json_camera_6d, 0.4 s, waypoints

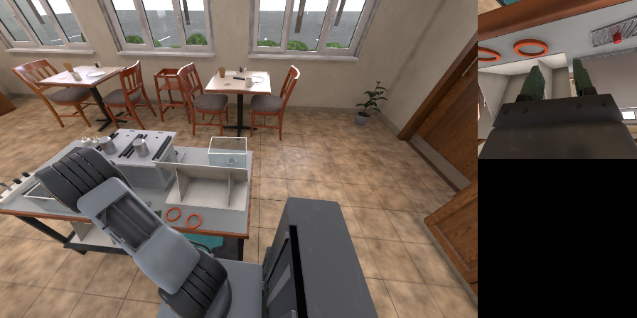R -388 246 781, 10 13 99, -99 -10 11, 50. Base. Head -83 43. Camera 1530, 0 -73 -68
{"arm": {"position": [-0.388, 0.246, 0.781], "rotation": [-0.118, 0.986, -0.121, -0.988, -0.104, 0.113], "gripper": 0.050}, "base": [0.000, 0.000, 0.000], "head": [-1.451, 0.750]}

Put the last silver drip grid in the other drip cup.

{"arm": {"position": [-0.421, 0.216, 0.783], "rotation": [-0.111, 0.987, -0.118, -0.989, -0.099, 0.106], "gripper": 0.050}, "base": [0.000, 0.000, 0.001], "head": [-1.451, 0.750]}
